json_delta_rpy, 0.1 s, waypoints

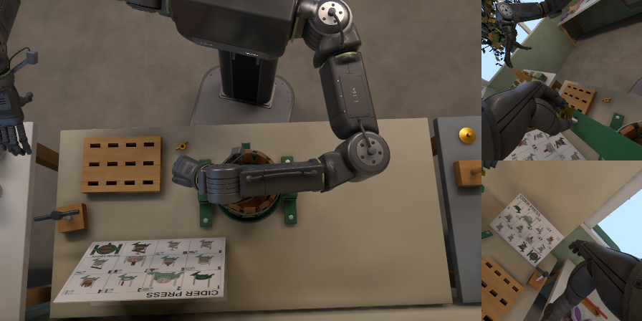R 433 -399 1140, 10 4 -99, 94 34 10, 81, tips 13 -31 89, 18 110 90, 3 111 91, -10 111 88, -26 106 69. L 445 -16 1088, 0 0 -100, 22 98 0, 14, tips 13 -25 104, 20 -51 105, 5 -53 105, -8 -36 47, -18 -35 43. Base. Camera 591 137 2048, -20 -5 -98, -23 97 0

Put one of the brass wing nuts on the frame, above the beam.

{"right": {"position": {"x": -0.2, "y": 0.6, "z": 0.3}, "rotation": {"roll": -0.2, "pitch": 0.3, "yaw": -0.7}, "thumb": {"thumb_x": 0.0, "thumb_y": -0.2, "thumb_z": -0.1}, "index": {"index_x": 0.3, "index_y": -0.4, "index_z": 0.6}, "middle": {"middle_x": 0.5, "middle_y": -0.6, "middle_z": -0.4}, "ring": {"ring_x": 0.0, "ring_y": -0.1, "ring_z": 0.1}, "little": {"little_x": 0.0, "little_y": 0.2, "little_z": 0.0}}, "left": {"position": {"x": -1.1, "y": 0.7, "z": -11.6}, "rotation": {"roll": 0.1, "pitch": -0.1, "yaw": -0.3}, "grip": 0.00, "thumb": {"thumb_x": 0.9, "thumb_y": -12.2, "thumb_z": -3.5}, "index": {"index_x": -0.6, "index_y": 4.2, "index_z": -0.9}, "middle": {"middle_x": -0.3, "middle_y": 5.7, "middle_z": -1.8}, "ring": {"ring_x": -0.1, "ring_y": 0.3, "ring_z": 0.1}, "little": {"little_x": 0.5, "little_y": 0.7, "little_z": -0.1}}, "base": {"forward": 0.0, "left": 0.2, "turn_left": 0.0}}
